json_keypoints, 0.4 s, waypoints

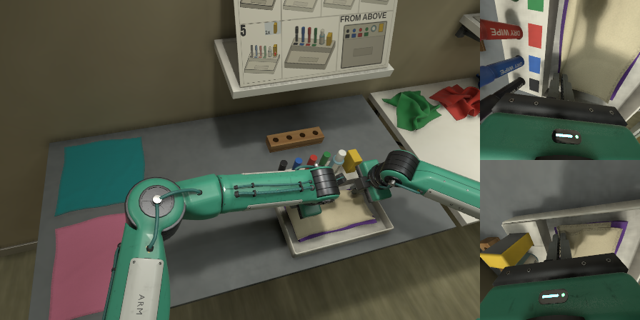R 521 -423 836, 26 0 -97, -97 1 -26, 3. L 524 -215 836, 26 0 -97, -97 1 -26, 5. Base. Camera 217 88 1601, 53 -20 -82, -27 -96 6
{"right": {"points": [490.3, -423.6, 951.8, 532.7, -423.2, 838.9, 510.2, -423.0, 832.9]}, "left": {"points": [493.4, -215.1, 951.7, 512.1, -215.1, 832.5, 536.3, -215.3, 838.9]}, "base": [0.0, 0.0, 0.000]}

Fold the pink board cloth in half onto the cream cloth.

{"right": {"points": [490.2, -423.4, 954.6, 540.0, -423.2, 843.8, 503.0, -422.8, 833.8]}, "left": {"points": [494.0, -215.0, 953.7, 506.4, -215.0, 832.8, 543.4, -215.3, 842.7]}, "base": [0.1, 0.0, 0.000]}
